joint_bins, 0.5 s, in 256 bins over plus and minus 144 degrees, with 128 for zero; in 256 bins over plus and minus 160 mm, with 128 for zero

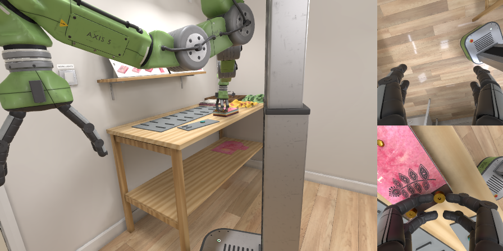R joints 78 11 37 42 42 -112 -163, 200 -659 38, 9 6 -99, -51 86 0, 19, tips 19 -18 130, 18 17 130, -18 12 131, -18 -12 131. L joints 56 -30 88 52 124 142 124, 290 509 195, 0 0 -100, -56 -83 0, 126, tips 18 74 147, 18 -74 147, -18 -74 147, -18 74 147. Torso joints 793. Base. Camera -43 743 324, 32 -91 -25, -95 -31 -7

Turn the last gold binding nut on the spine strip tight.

128 127 130 127 127 131 145 30 128 132 127 128 124 127 128 123 126 128 133 126 128 128 128 128 128 128 128 255 128 128 128 128 128 128 128 128 128 128 128 128 128 128 128 128
